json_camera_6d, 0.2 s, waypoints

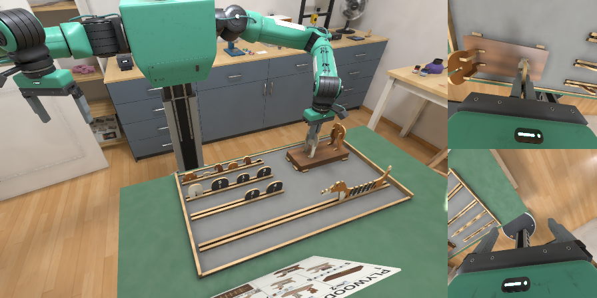R -416 -83 586, 3 77 64, -100 -2 8, 110. L 362 -55 899, 3 77 64, -95 23 -23, 6. Base. Camera 687, -3 -77 -64
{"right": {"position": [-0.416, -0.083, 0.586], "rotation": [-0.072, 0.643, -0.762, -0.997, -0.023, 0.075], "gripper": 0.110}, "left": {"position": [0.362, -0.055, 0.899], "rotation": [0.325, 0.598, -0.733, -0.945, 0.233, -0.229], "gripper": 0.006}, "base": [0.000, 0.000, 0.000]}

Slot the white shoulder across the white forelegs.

{"right": {"position": [-0.416, -0.083, 0.586], "rotation": [-0.072, 0.643, -0.762, -0.997, -0.022, 0.076], "gripper": 0.110}, "left": {"position": [0.363, -0.055, 0.899], "rotation": [0.325, 0.598, -0.732, -0.945, 0.233, -0.229], "gripper": 0.016}, "base": [0.000, 0.000, 0.000]}
